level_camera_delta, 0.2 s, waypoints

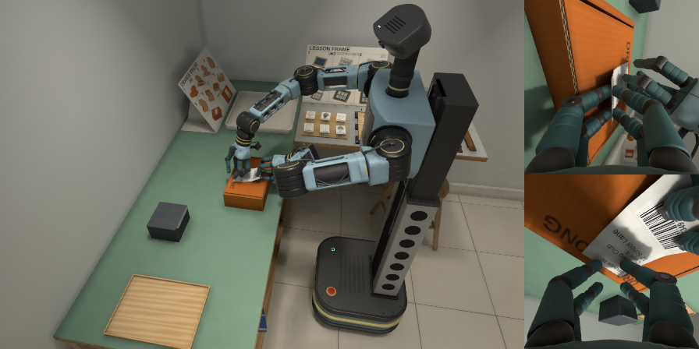R -135 934 1010, -28 94 -20, 58 0 -82, 22, tips 19 -20 131, 19 19 130, -19 20 131, -19 -20 131. L -36 933 1004, -82 54 18, -53 -84 11, 0, tips 19 7 130, 19 -5 130, -19 -4 131, -19 7 130. Base. Camera 1027, -2 68 73, 100 3 0

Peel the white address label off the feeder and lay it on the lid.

R500504501500500500503t500500500i500503501m500500500r500500500 L500500500500500500500t500491496i500514492m500514493r500485492 B500500500
